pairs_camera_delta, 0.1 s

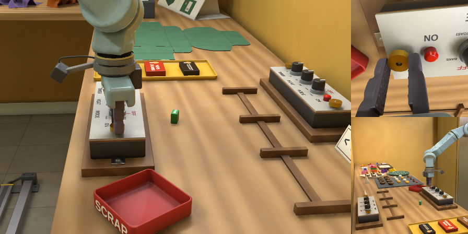R -103 4 736, -3 91 42, -25 -42 88, 23. Camera 398, 3 -91 -42

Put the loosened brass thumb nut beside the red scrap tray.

position x=-7 y=+1 z=-2 rotation rx=+0.8 ry=-25.4 rz=-11.7 grip=-10
